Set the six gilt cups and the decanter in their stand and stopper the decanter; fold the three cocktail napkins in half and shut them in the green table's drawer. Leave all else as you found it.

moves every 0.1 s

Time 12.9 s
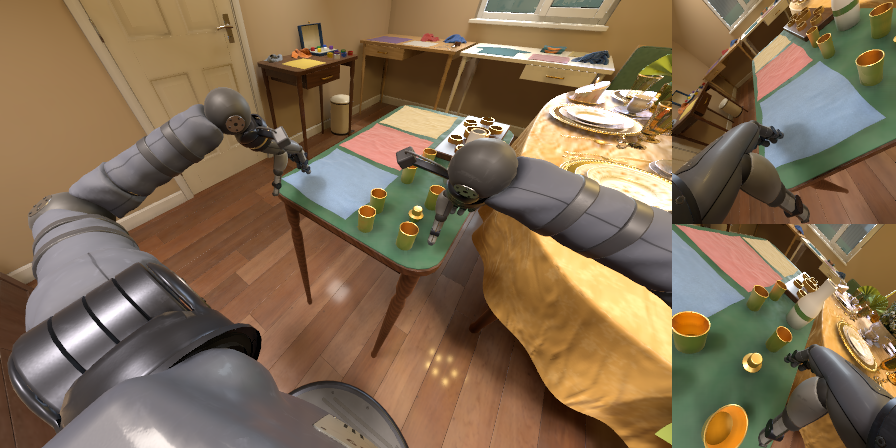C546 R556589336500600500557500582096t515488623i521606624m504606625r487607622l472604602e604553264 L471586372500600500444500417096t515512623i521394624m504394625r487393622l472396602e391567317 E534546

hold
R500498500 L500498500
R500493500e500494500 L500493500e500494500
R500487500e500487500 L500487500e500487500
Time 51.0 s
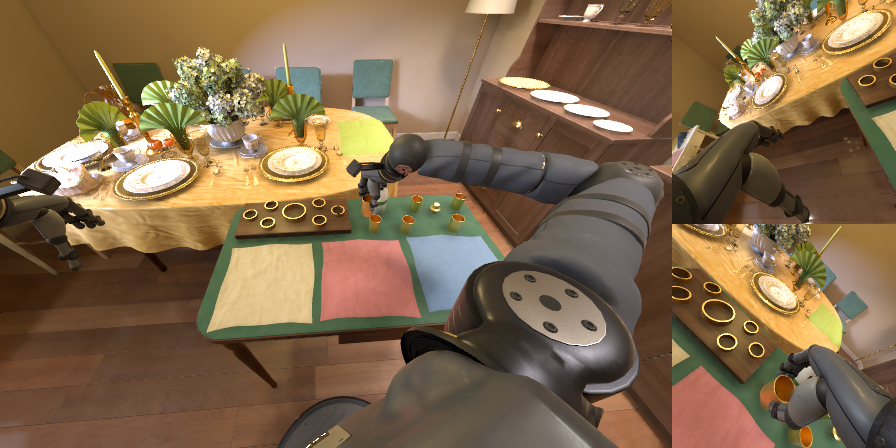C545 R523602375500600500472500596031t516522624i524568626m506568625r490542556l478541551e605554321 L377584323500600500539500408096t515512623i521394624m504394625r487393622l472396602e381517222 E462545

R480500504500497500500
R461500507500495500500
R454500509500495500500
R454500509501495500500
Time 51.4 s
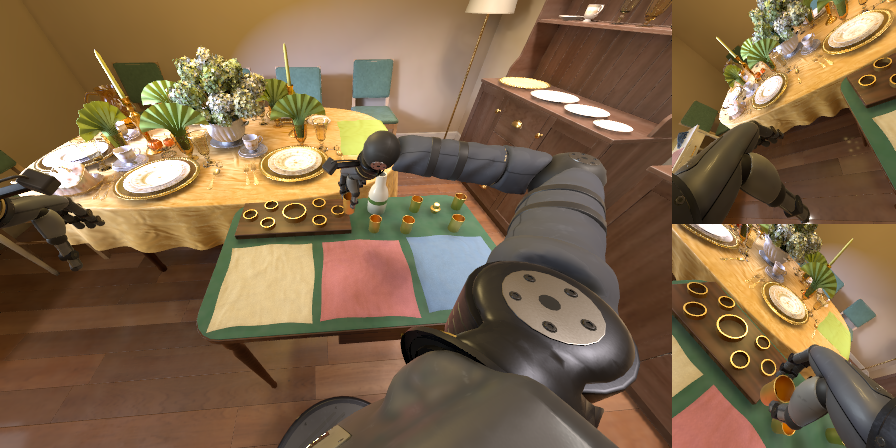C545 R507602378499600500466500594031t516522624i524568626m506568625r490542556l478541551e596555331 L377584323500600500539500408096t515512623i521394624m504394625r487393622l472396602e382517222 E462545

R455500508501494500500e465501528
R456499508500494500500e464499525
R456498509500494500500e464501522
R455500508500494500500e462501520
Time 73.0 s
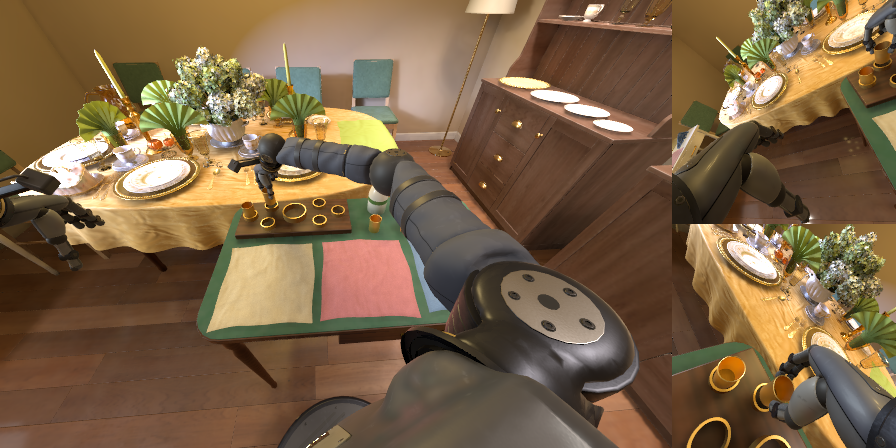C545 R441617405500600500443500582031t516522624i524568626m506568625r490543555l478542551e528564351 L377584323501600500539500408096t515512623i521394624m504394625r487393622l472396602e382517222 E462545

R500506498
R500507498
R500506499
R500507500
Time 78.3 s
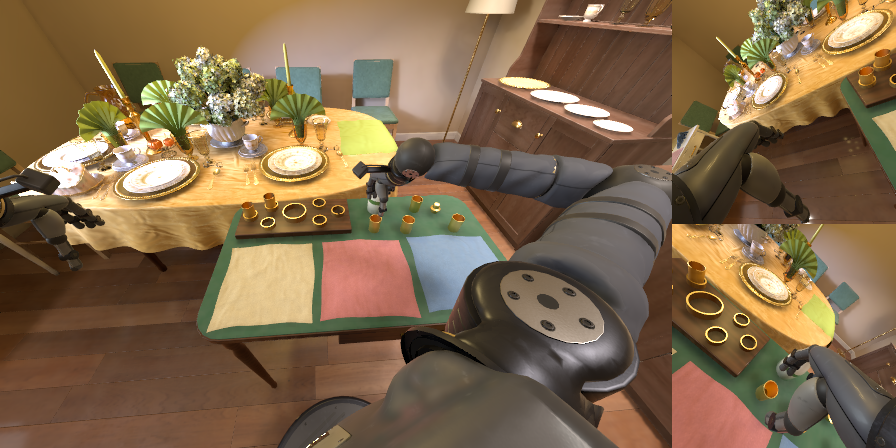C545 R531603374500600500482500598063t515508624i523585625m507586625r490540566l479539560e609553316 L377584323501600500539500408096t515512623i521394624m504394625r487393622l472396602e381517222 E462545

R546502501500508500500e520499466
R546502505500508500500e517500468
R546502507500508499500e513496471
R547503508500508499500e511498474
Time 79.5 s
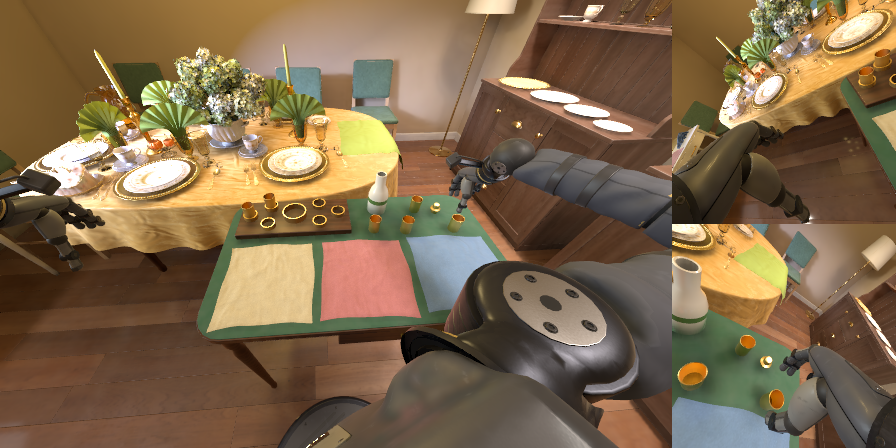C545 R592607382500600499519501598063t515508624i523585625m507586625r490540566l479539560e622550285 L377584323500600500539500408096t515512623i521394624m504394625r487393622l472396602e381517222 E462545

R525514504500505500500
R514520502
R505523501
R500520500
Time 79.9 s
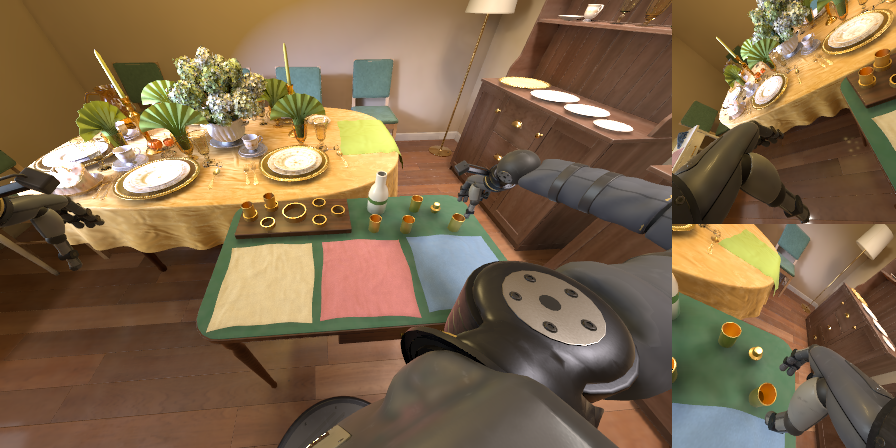C545 R599615383500600499523501597063t515508624i523585625m507586625r490540566l479539560e621550286 L377584323500600500539500408096t515512623i521394624m504394625r487393622l472396602e381517222 E462545

R500514500e500505502
R500507499e500505501
hold
hold
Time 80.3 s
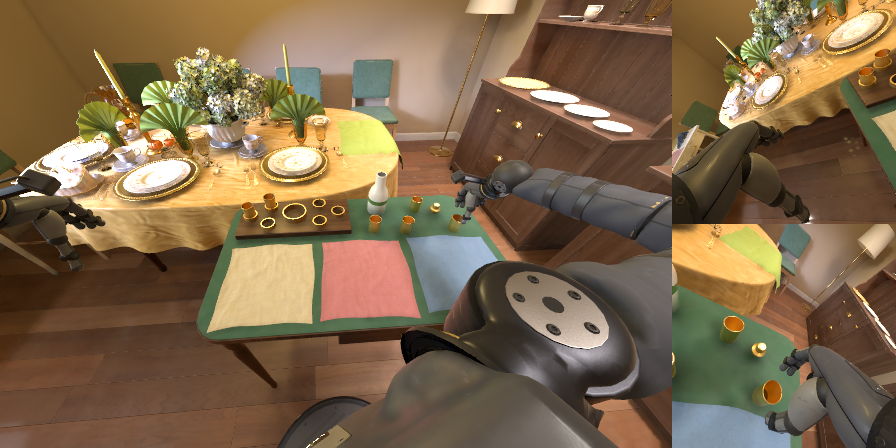C545 R599619383500600499523501597063t515508624i523585625m507586625r490540566l479539560e621552286 L377585323500600500539500408096t515512623i521394624m504394625r487393622l472396602e381517222 E462545

R500500500
R500501500
R500505500
R500509500501500500500
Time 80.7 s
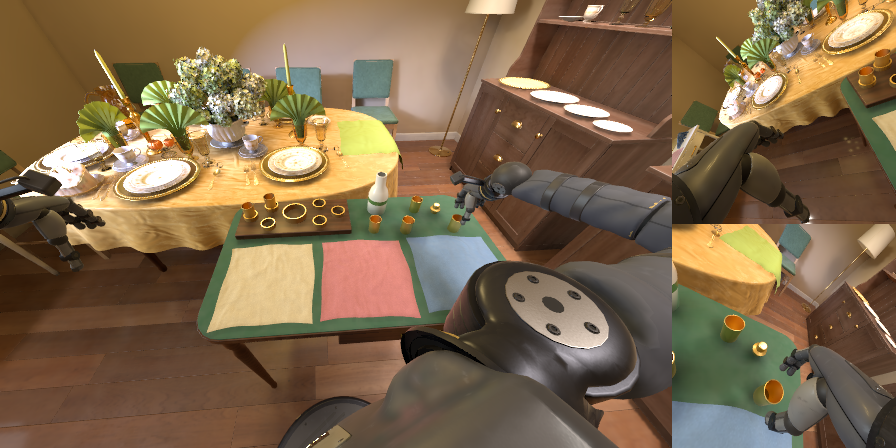C545 R599621383500600499523500597063t515508624i523585625m507586625r490540566l479539560e621552286 L377585323500600500539500408096t515512623i521394624m504394625r487393622l472396602e381517222 E462545

R500515501
R500518501
R500516501
R500512501
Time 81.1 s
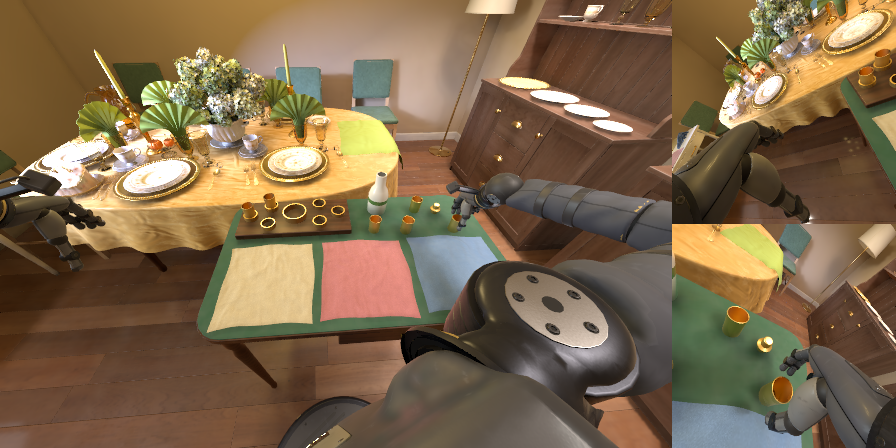C545 R599628384500600500523500597063t515508624i523585625m507586625r490540566l479539560e621553288 L377585323500600500539500408096t515512623i521394624m504394625r487393622l472396602e381517222 E462545

R500506500
hold
R500500499
hold
Rt500506500i500496500m500496500
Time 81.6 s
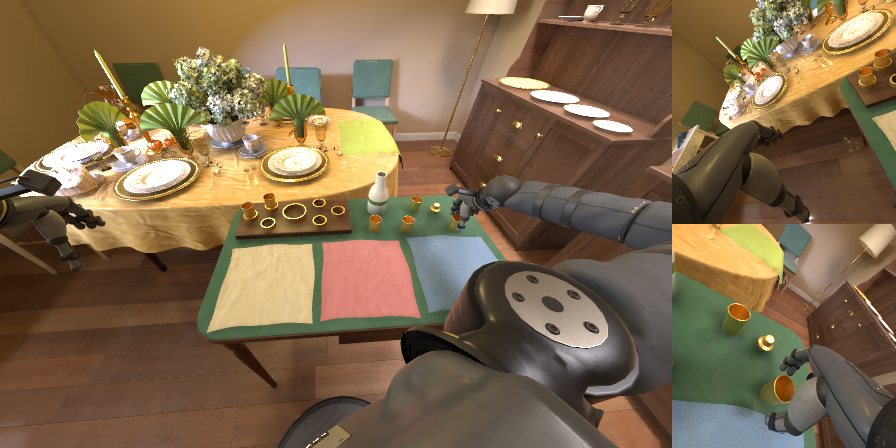C545 R599629384500600500523500597063t515508624i523585626m507586625r490540566l479539560e621553289 L377585323500600500539500408096t515512623i521394624m504394625r487393622l472396602e381517222 E462545

Ri500495500m500495500
Rt500506500m500495500
Rt500505500i500495500m500495500
Rt500504500i500495500m500495500
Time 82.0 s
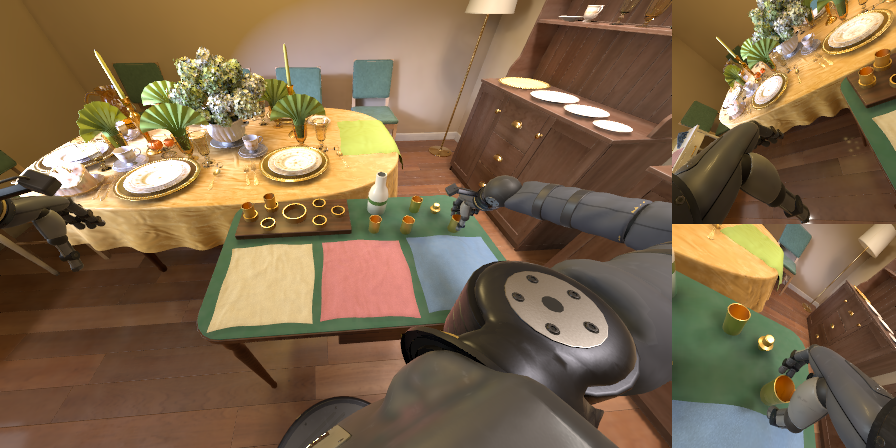C545 R599629384500600500523500597049t515515624i523579626m507579625r490540566l479539560e621553289 L377585323500600500539500408096t515512623i521394624m504394625r487393622l472396602e381517222 E462545

Rt500504500i500495500m500495500
Rt500503500i500495500m500495500
Rt500503500i500495500m500495500
Rt500503500i500495500m500495500
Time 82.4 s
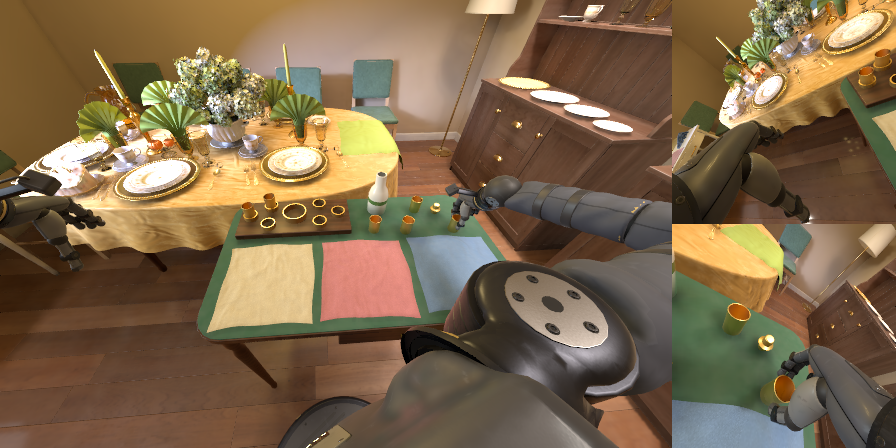C545 R599629384500600500523500597038t515519624i523572626m507572625r490540566l479539560e621553289 L377585323500600500539500408096t515512623i521394624m504394625r487393622l472396602e381517222 E462545

Rt500504500i500495500m500495500
Ri500495500m500495500
Rt500499500i500494500m500495500
Rt500505499i500497499m500498499
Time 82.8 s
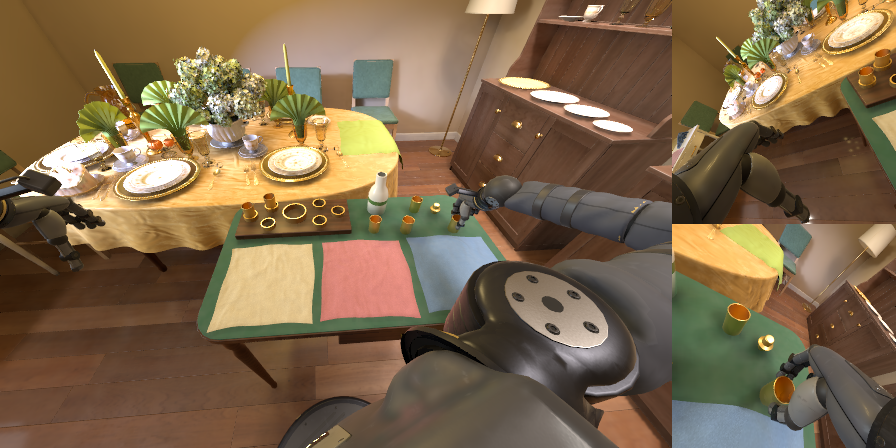C545 R599629384500600500523500597034t515519624i524567626m507568626r490540566l479539560e621553289 L377585323500600500539500408096t515512623i521394624m504394625r487393622l472396602e381517222 E462545

Rt501513497i500496498m500497498r500500497l500500497
Rt501520496i499495498m499495498
Ri499493499m499494498r500500497
Ri499491498m499492498r500500497l501501498
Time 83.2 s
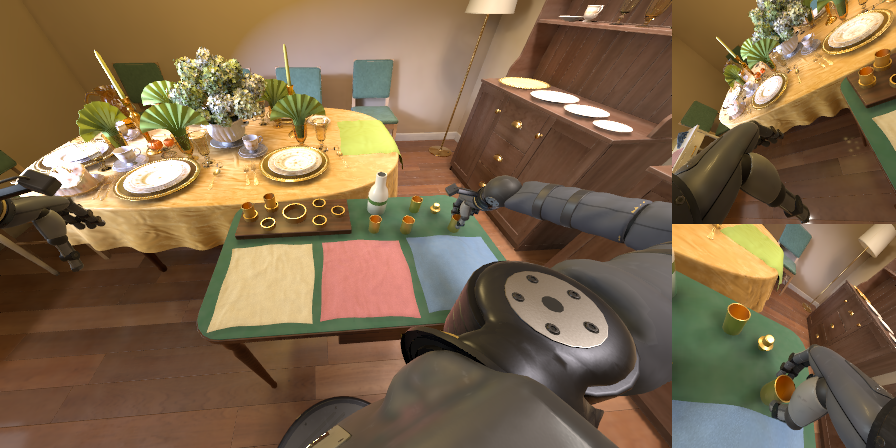C545 R599629384500600500523500597032t515523624i524569626m506569625r490540563l479540557e621553289 L377585323500600500539500408096t515512623i521394624m504394625r487393622l472396602e381517222 E462545

Rt501513498i499491498m500492498r500500497l501501498
Rt501510498i499493498m500494498r500500497l501501498
Rt501511498r500500497l500500498
Ri499494499l500500498
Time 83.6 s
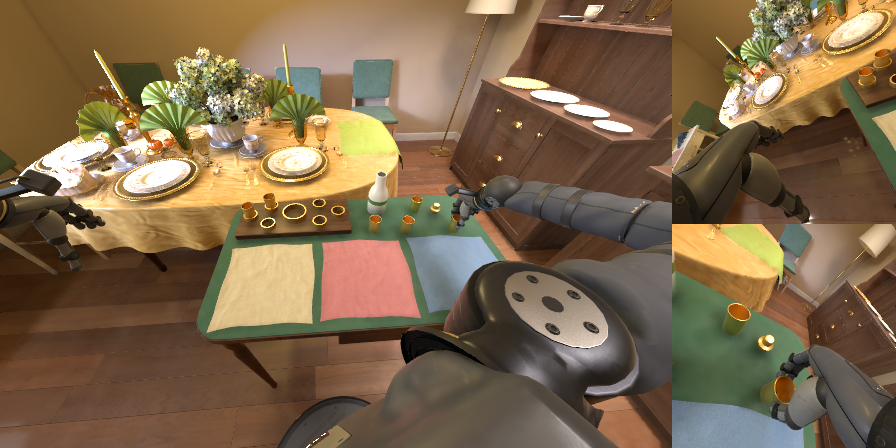C545 R599629384500600500523500597032t515522624i523568625m506568625r490540559l479541554e621553289 L377585323500600500539500408096t515512623i521394624m504394625r487393622l472396602e381517222 E462545

R500497500r500501497l500500498
R500492500
R500484500l500501498e501502495
R500476500
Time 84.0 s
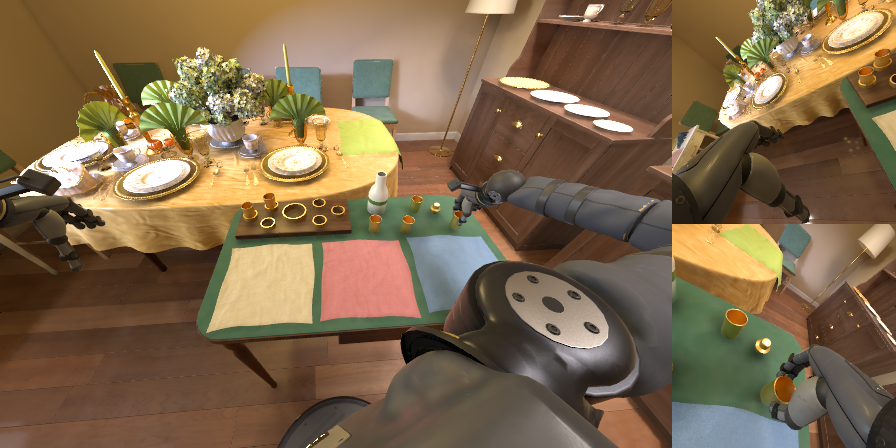C545 R599624384500600500523500597032t515522624i523568626m506569625r491541557l479541552e621552288 L377584323500600500539500408096t515512623i521394624m504394625r487393622l472396602e381517222 E462545

R499470500t501513497r499502499
R498467499t501515497i499493498m500494498
R494468498500499500500t502516497i499492498m500493498
R486471497500498500500t502517496m500492497e501500496
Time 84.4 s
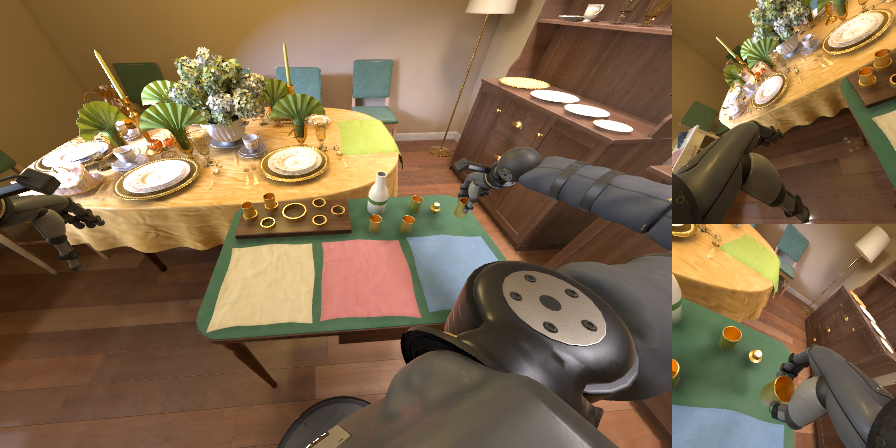C545 R597610383500600500522500597032t515522624i523568625m506569625r490542556l478542551e622550285 L377584323500600500539500408096t515512623i521394624m504394625r487393622l472396602e381517222 E462545

R474479496500496500500
R463487494500495500500
R456494493500494500500
R453496493500493500500e497502514
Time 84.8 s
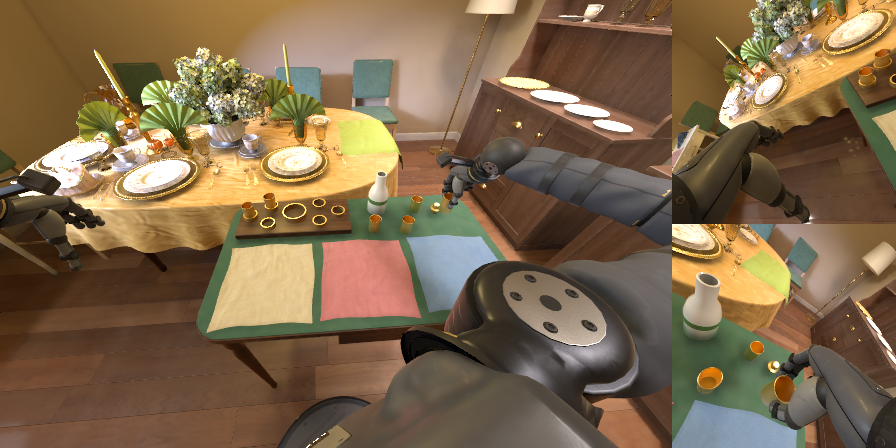C545 R580605381500600501514499599031t515522624i523568625m506568625r490542556l478542551e621550287 L377584323500600500539500408096t515512623i521394624m504394625r487393622l472396602e382517222 E462545

R453497492500493500500e497504515
R454497492500493500500e494503520
R454498492499493501500e493502522
R453497492500494501500t501515497m500493498e492502524
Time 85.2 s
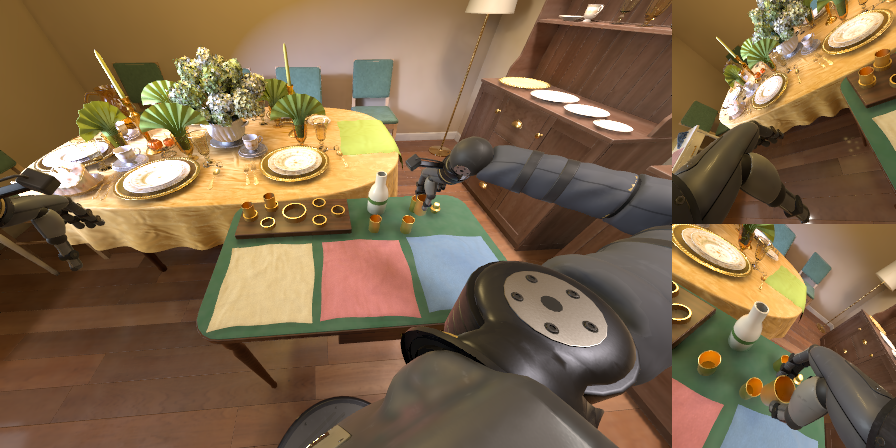C545 R560603377500600500504500600031t515522624i523568625m506568625r490542556l478542551e619551296 L377584323500600500539500408096t515512623i521394624m504394625r487393622l472396602e381517222 E462545

R453497492500494500500t500511498i500494499m500495499e490503527
R454497492500493500500t500512497
R454498493499493500500t500512498
R454498495499494500500t501511498i499494498m500494498
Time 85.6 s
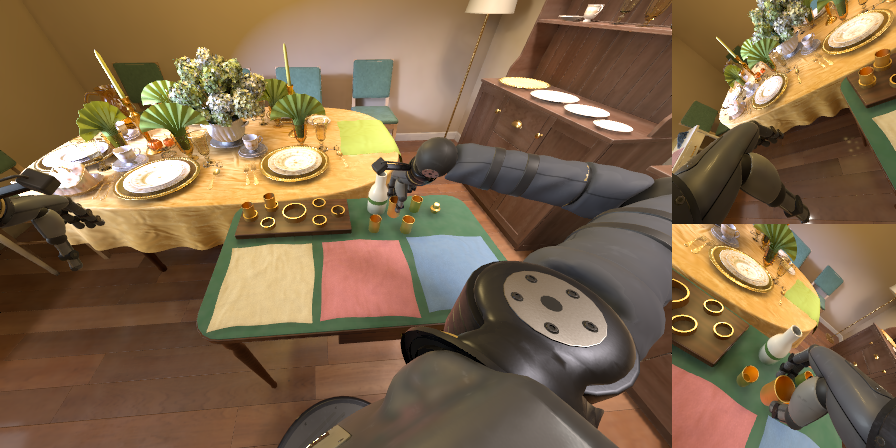C545 R539602374500600500494500600032t515522624i524568626m506569625r490542556l478542551e613553309 L377584323500600500539500408096t515512623i521394624m504394625r487393622l472396602e381517222 E462545

R453498498500494501500
R453498501500494501500
R453499503500495500500
R453499504500495500500
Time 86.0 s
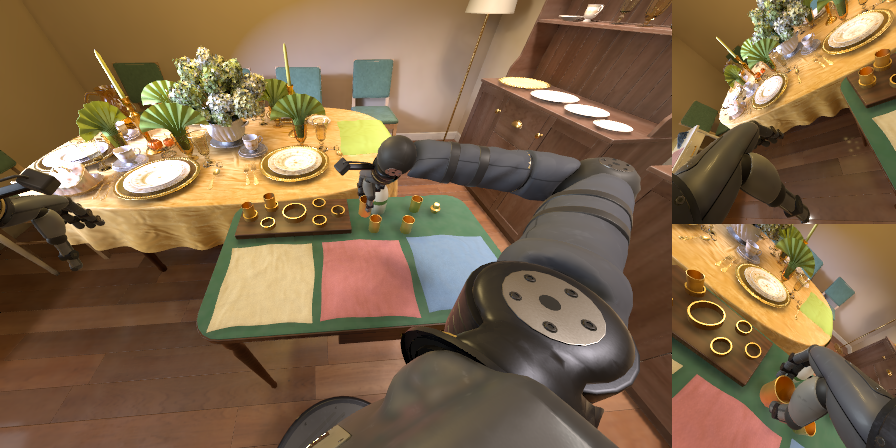C545 R518602375500600500486500599032t515522624i524568625m507569625r490542556l478542551e602554325 L377584323500600500539500408096t515512623i521394624m504394625r487393622l472396602e381517222 E462545

R453499505500495500500
R454500505500495500500
R454500505501496500500e462502528
R454499505501496500500e461500525
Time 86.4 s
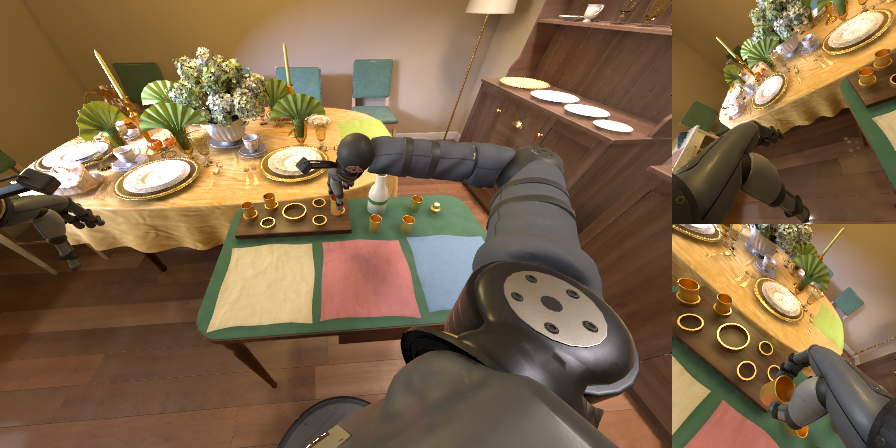C545 R497602377500600500479500598032t515522624i524568625m507569625r490542556l478542551e585556339 L377584323500600500539500408096t515512623i521394624m504394625r487393622l472396602e381517222 E462545

R453498505500495501500
R453499505500495501500
R453499505501495500500t502513498i499494499
R454499505501495500500t502515497i499493499m500493498
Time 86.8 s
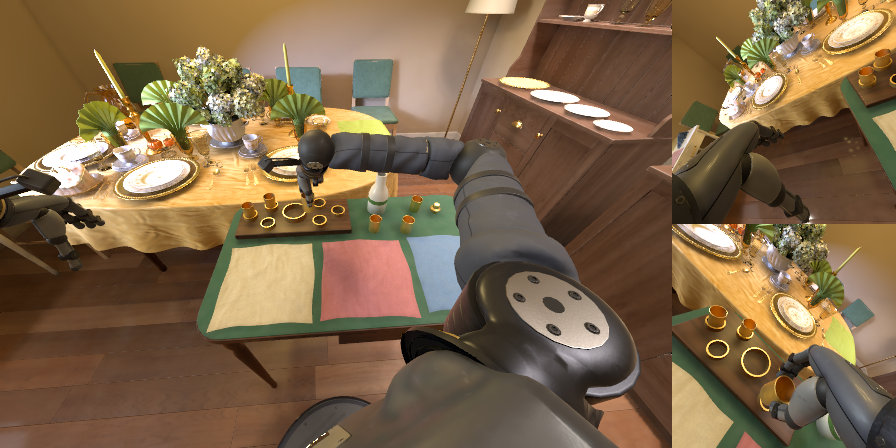C545 R476601379500600500471500596032t515522624i524568625m507569625r490542556l478542551e567557348 L377584323500600500539500408096t515512623i521394624m504394625r487393622l472396602e382517222 E462545

R454499505500495500500t502516496i499492498
R453499505500495501500t502517496i499491498m499492497
R454499504500495501500
R456500504501496500500
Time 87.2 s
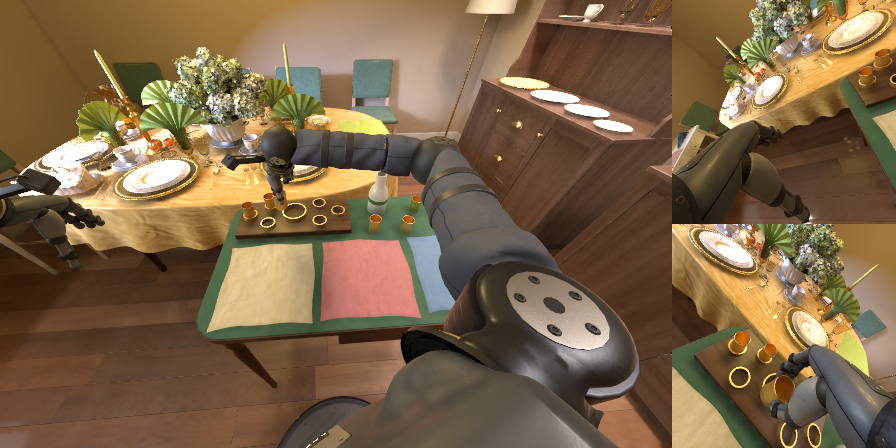C545 R456601381500600500464500593031t516522624i524568626m506569625r490542556l478542551e548558352 L377584323500600500539500408096t515512623i521394624m504394625r487393622l472396602e382517222 E462545

R462502504501496500500
R470507503500496501500
R480512502
R489517502
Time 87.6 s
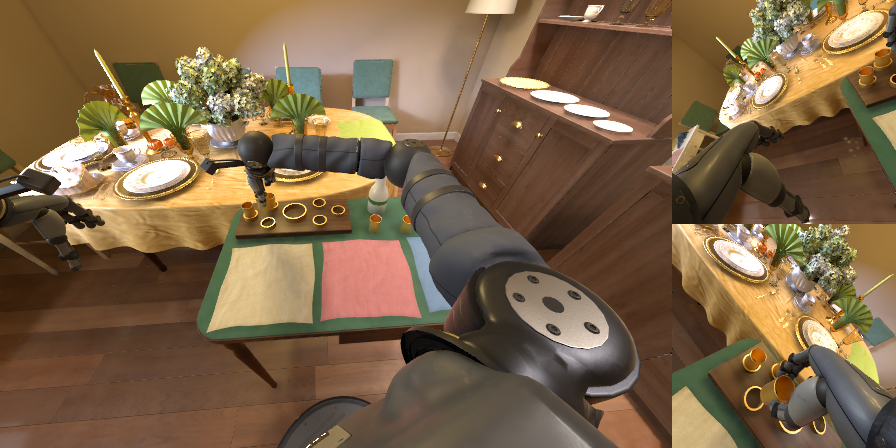C545 R444605383500600500460500592031t516522624i524568626m506569625r490542556l478542551e535559352 L377584323500600500539500408096t515512623i521394624m504394625r487393622l472396602e382517222 E462545

R495520501501500500500t501514497i499492498m500493498
R498522500t501511497i499494498m500495498
R500519500
R500515500t501512498
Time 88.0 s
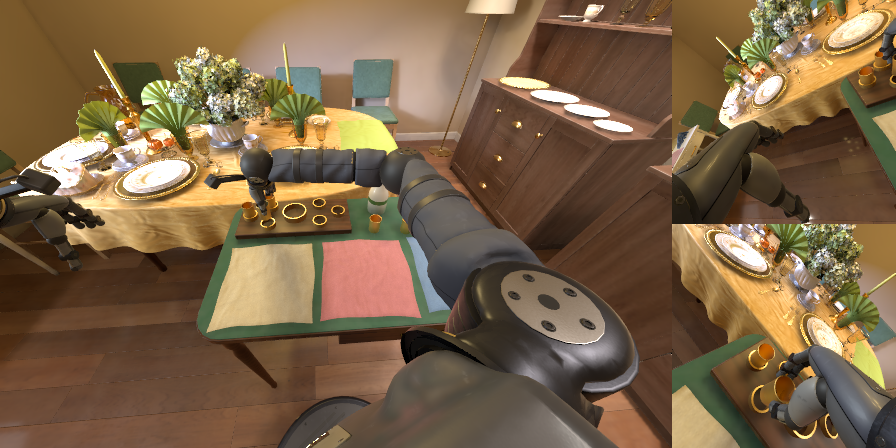C545 R443614383500600500460500592032t516522624i524568625m506569625r490542556l478542551e534563351 L377584323500600500539500408096t515512623i521394624m504394625r487393622l472396602e382517222 E462545

R500510500i499494499
hold
hold
hold
hold
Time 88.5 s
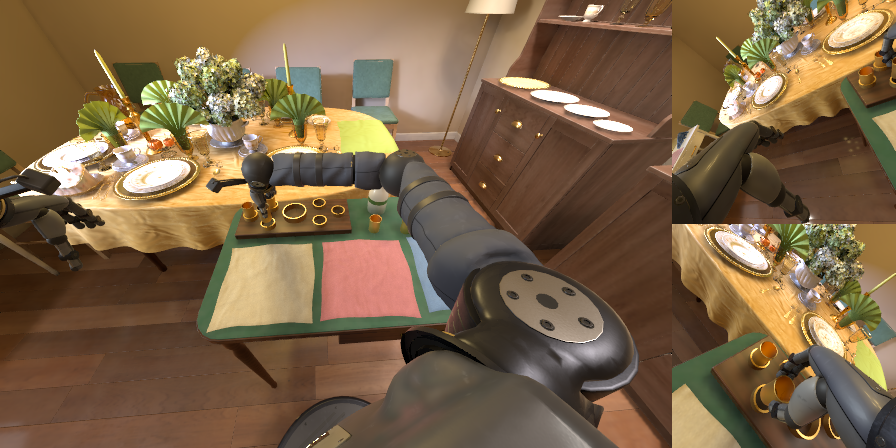C545 R443616383500600500460500592032t516522624i523568625m506569625r490542556l478542551e534564351 L377584323501600500539500408096t515512623i521394624m504394625r487393622l472396602e382517222 E462545

hold
R501503498
R501506497
R501507498
R501507499
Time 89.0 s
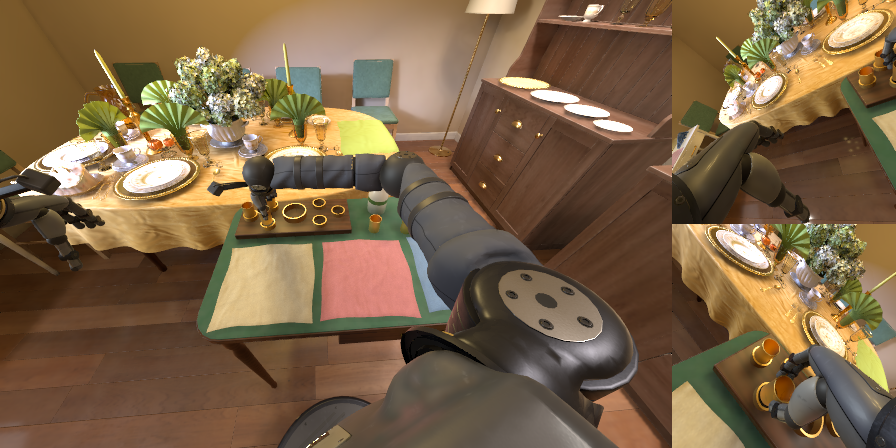C545 R443618382500600500460500592032t516522624i523568625m506569625r490542556l478542551e534565351 L377584323501600500539500408096t515512623i521394624m504394625r487393622l472396602e382517222 E462545

R501508500
R500508500t500512498
R500507500
R500506500
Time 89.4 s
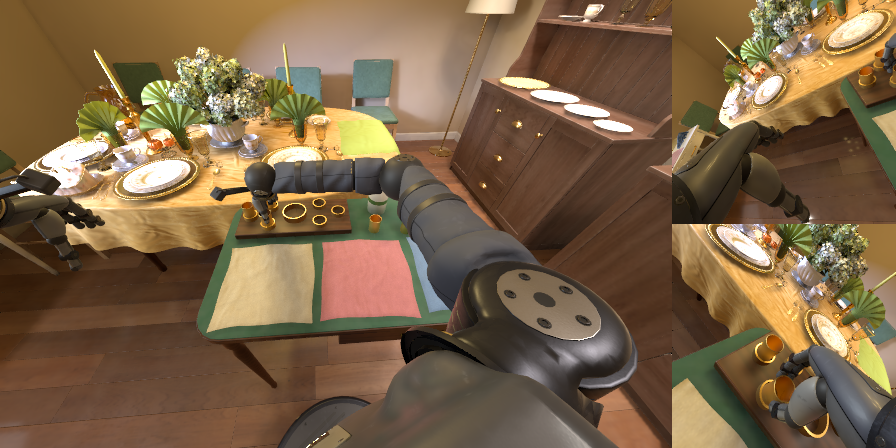C545 R443622382500600500460500592032t515522624i523568625m506569625r490542556l478542551e534567351 L377584323500600500539500408096t515512623i521394624m504394625r487393622l472396602e382517222 E462545

hold
R500501499
hold
hold
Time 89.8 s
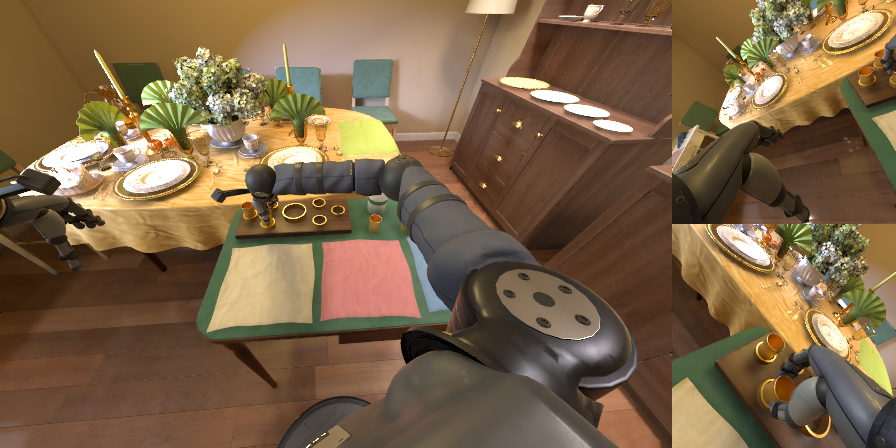C545 R443623382500600501460499592032t515522624i523568625m506569625r490542556l478542551e534567351 L377584323500600500539500408096t515512623i521394624m504394625r487393622l472396602e381517222 E462545

Rt501509498i499495499m500496499
Rt500503500i500498500m500499500
Rt500499500i500501500m500501500
Rt500498500i500502500m500502500
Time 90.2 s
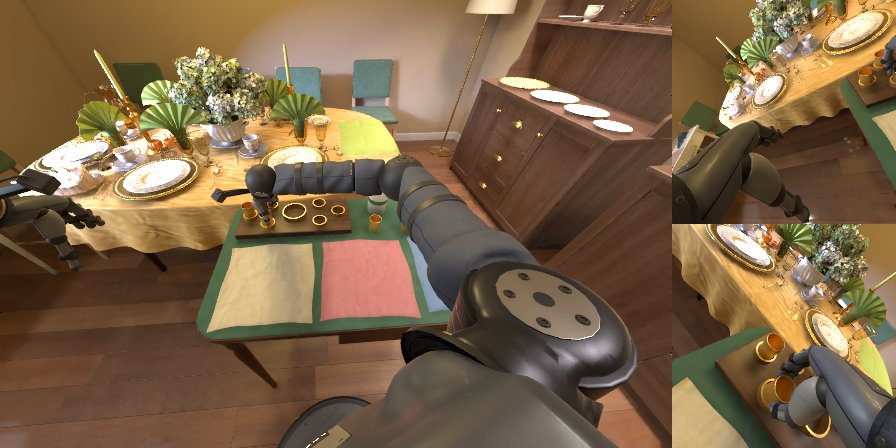C545 R443623382500600500460500592034t515521625i523569626m506570625r490542556l478542551e534567351 L377584323500600500539500408096t515512623i521394624m504394625r487393622l472396602e382517222 E462545

Rt500497500i500503500m500503500
Rt500496500i500504500m500504500
Rt500495500i500508500m500507500r500500503l500500503
Rr500499504l500499503
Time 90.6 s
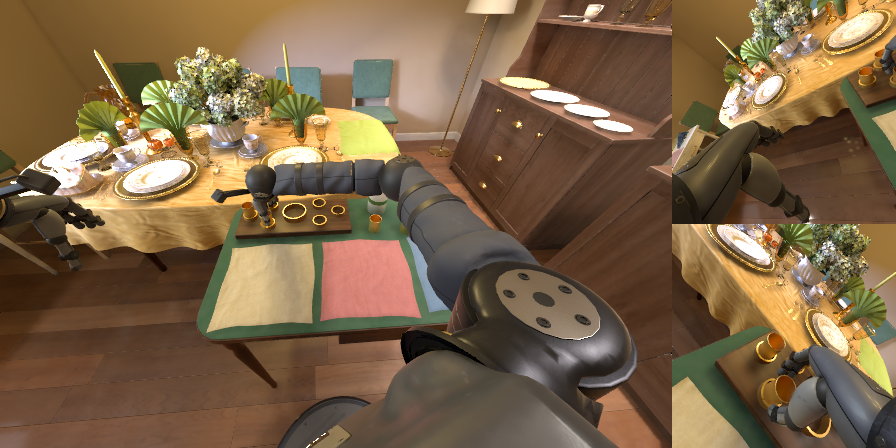C545 R443623382500600500460500592045t515516625i523576626m506576625r490542558l478541552e534567351 L377584323500600500539500408096t515512623i521394624m504394625r487393622l472396602e382517222 E462545

Rr500498507l501498506
Rr500500504l500499503
Rr500500503l500500503
Rr500500502l500500502
Rr500500502
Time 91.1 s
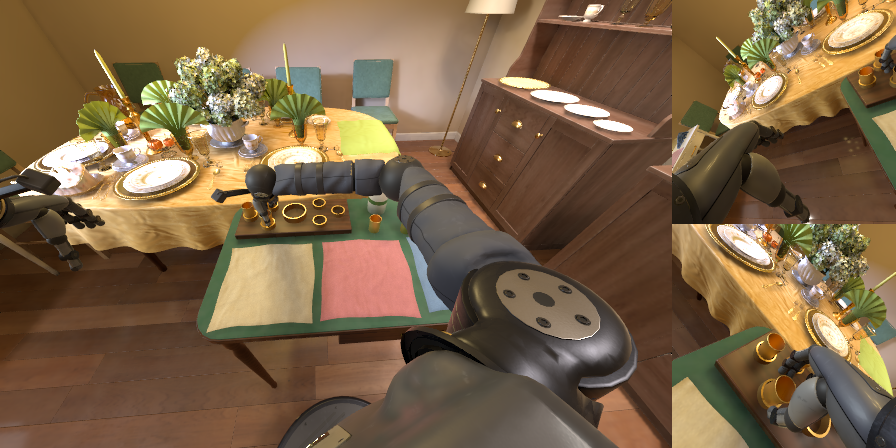C545 R443623382500600500460500592049t515515624i523579626m506578625r490541564l478540558e534567351 L377584323500600500539500408096t515512623i521394624m504394625r487393622l472396602e382517222 E462545

Rr500500502
Rl501500501
R500499500t500496500i500504500m500504500r500499501
R500495500t500494500i500506500m500506500r500499501l500499501
R500489500l500499501
R500482500
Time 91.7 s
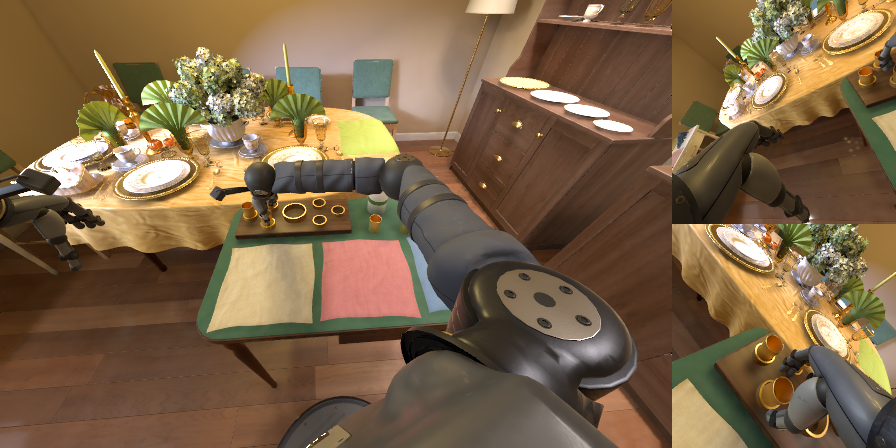C545 R443620382500600500460499592059t514510625i523584626m506584625r490540566l478539560e534566351 L377584323500600500539500408096t515512623i521394624m504394625r487393622l472396602e382517222 E462545

R501475500
R505471500
R511473499
R522479498500501500500
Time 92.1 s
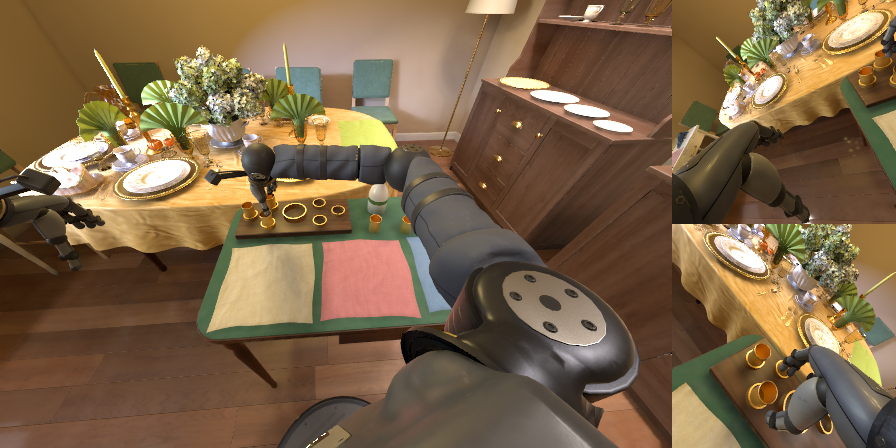C545 R445609382500600501460499592061t514509624i523584626m506584625r490540566l478539560e537561352 L377584323501600500539500408096t515512623i521394624m504394625r487393622l472396602e382517222 E462545

R533487497500503500500
R541493497500504500500
R544497497499503500500
R545499497499503500500
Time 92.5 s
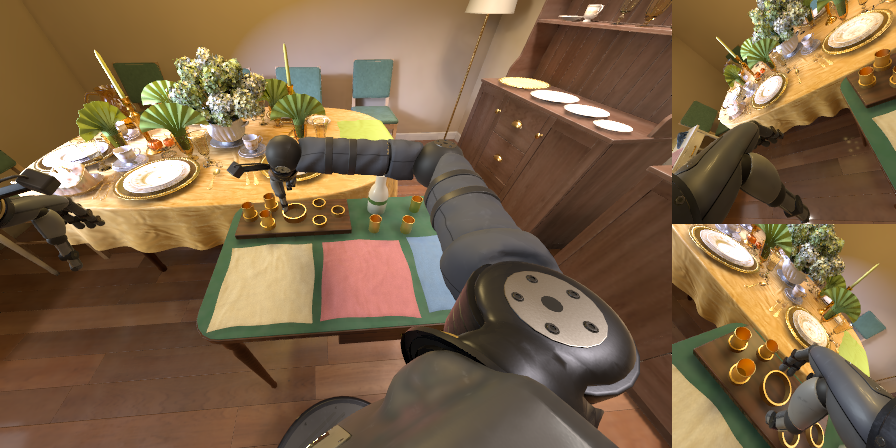C545 R462605381499600501464499593061t514509624i523584626m506584625r490540566l478539560e552559351 L377584323501600500539500408096t515512623i521394624m504394625r487393622l472396602e381517222 E462545

R545500497499503499500
R545499496500503499500
R545498496500504500500
R544499497499504500500
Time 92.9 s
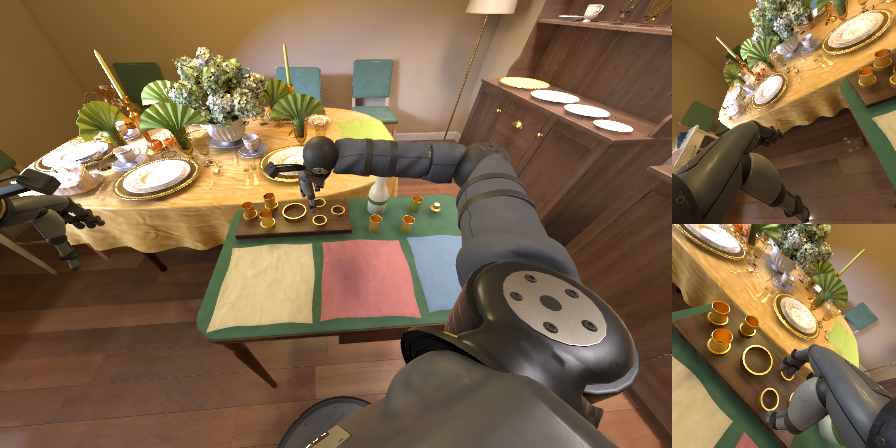C545 R482605379499600501470499595061t514509624i523584626m506584625r490540566l478539560e571558346 L377584323501600500539500408096t515512623i521394624m504394625r487393622l472396602e382517222 E462545

R544499497499503499500
R545499496500503499500
R545499496500503500500
R544499497500503500500
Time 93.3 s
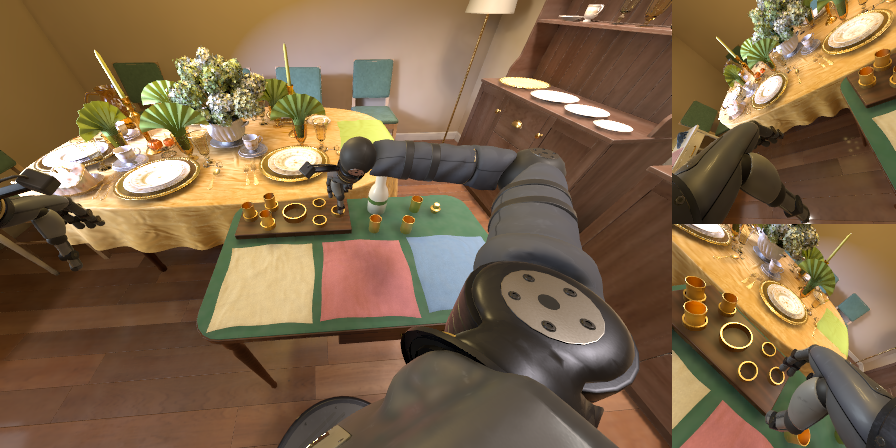C545 R502604378500600500474499597061t514509624i523584626m506584625r490540566l478539560e589557337 L377584323501600500539500408096t515512623i521394624m504394625r487393622l472396602e382517222 E462545

R545499497499503500500
R544499497499503500500
R544498497500503500500
R545498496500504499500
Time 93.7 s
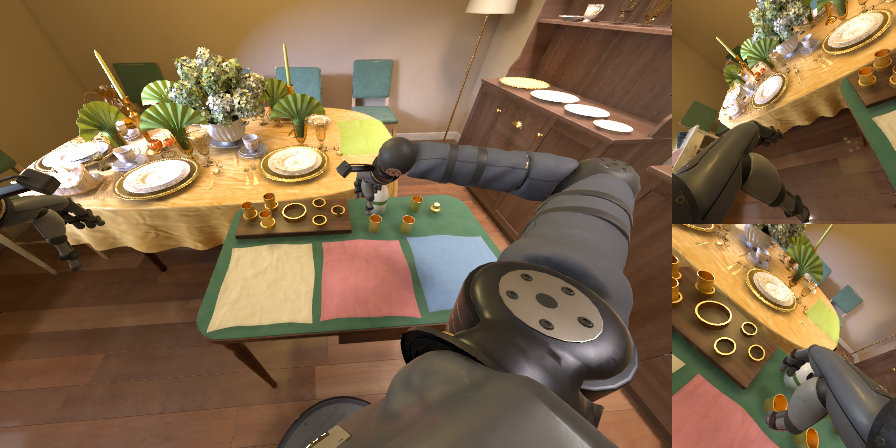C545 R522604376500600500479500598061t514509624i523584626m506584625r490540566l478539560e604554323 L377584323501600500539500408096t515512623i521394624m504394625r487393622l472396602e381517222 E462545

R545499497500504499500
R544500500500503500500e524497465
R543500504499503500500e519500468
R540501514500506500500
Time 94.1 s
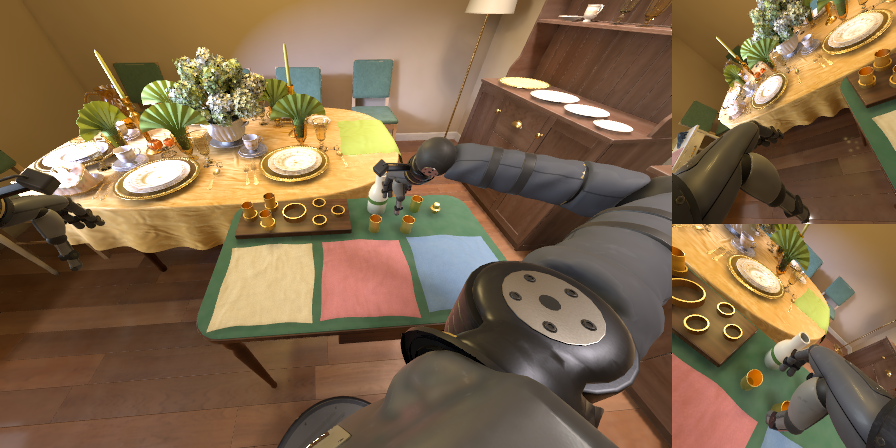C545 R542603377500600500484500599061t514509624i523584626m506584625r490540566l478539560e614552308 L377584323501600500539500408096t515512623i521394624m504394625r487393622l472396602e381517222 E462545

R537503524500508500500
R532504531500508500500
R528504534500508500500
R527504535500508499500
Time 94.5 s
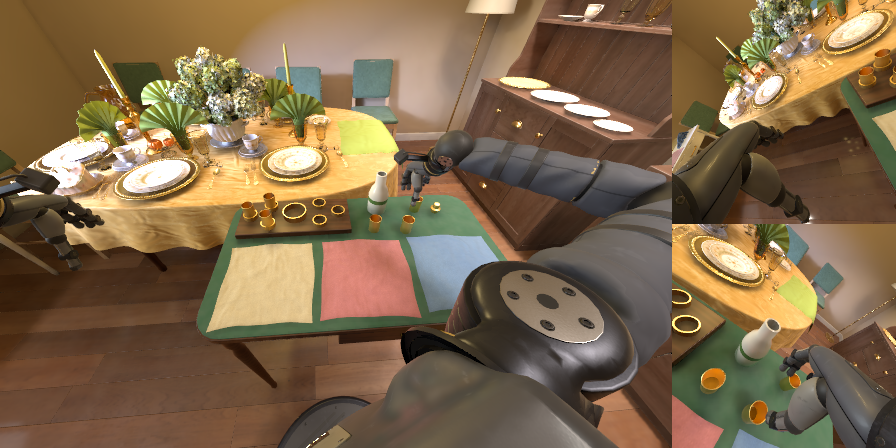C545 R557605389500600500496500600061t514509624i523584626m506584625r490540566l478539560e614551306 L377584323500600500539500408096t515512623i521394624m504394625r487393622l472396602e382517222 E462545

R527504535500507499500
R526504533501507500500
R524506531501508500500
R519511524501506500500
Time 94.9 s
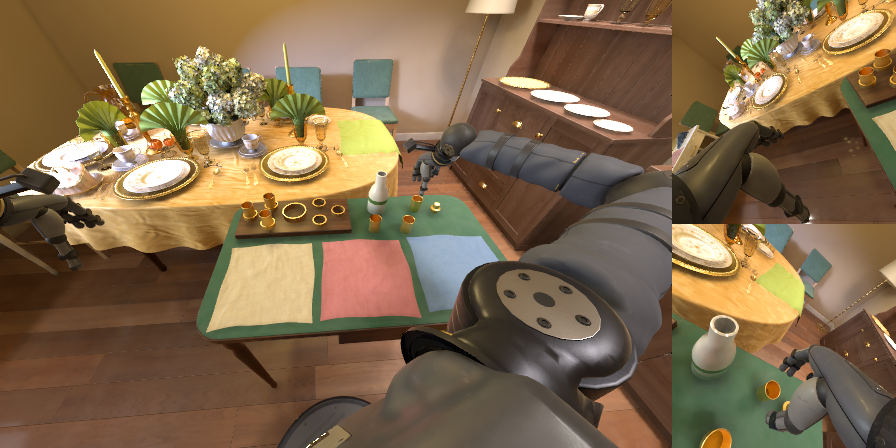C545 R568607404500600499508501600061t514509624i523584626m506584625r490540566l478539560e611552312 L377584323500600500539500408096t515512623i521394624m504394625r487393622l472396602e381517222 E462545

R513516517500503500500
R507520509500502499500
R502523503
R501519500501500500500
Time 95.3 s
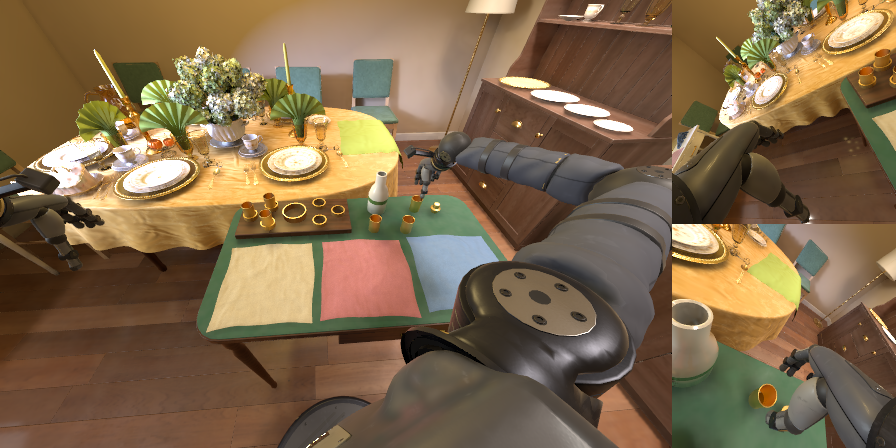C545 R572616409500600499511501599061t514509624i523584626m506584625r490540566l478539560e609553316 L377584323500600500539500408096t515512623i521394624m504394625r487393622l472396602e382517222 E462545

R500512499
R500506499
hold
hold
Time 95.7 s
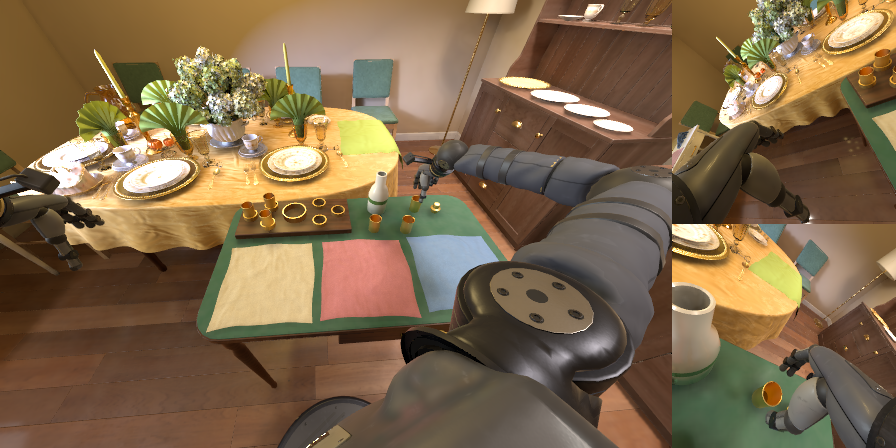C545 R572619409500600500511500599061t514509624i523584626m506584625r490540566l478539560e609553316 L377584323500600500539500408096t515512623i521394624m504394625r487393622l472396602e382517222 E462545

hold
hold
R500504499
R500509499
R500515500
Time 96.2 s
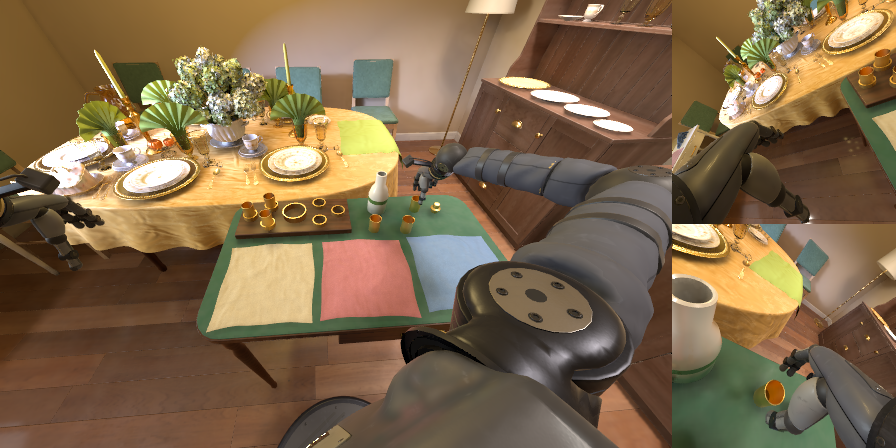C545 R572622409500600500511500599061t514509624i523584626m506584625r490540566l478539560e609553316 L377584323500600500539500408096t515512623i521394624m504394625r487393622l472396602e382517222 E462545

R500518500
R500515499
R500511499
R500506499
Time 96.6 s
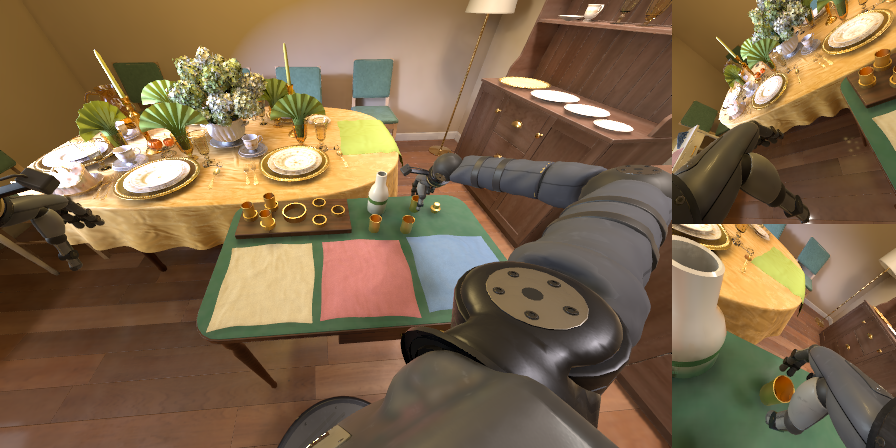C545 R572628408500600500511500599061t514509624i523584626m506584625r490540566l478539560e608553317 L377584323500600500539500408096t515512623i521394624m504394625r487393622l472396602e382517222 E462545

hold
hold
Rt501505500i500497500m500496500
Rt501506500i500496500m500495500
Ri500496500m500495500
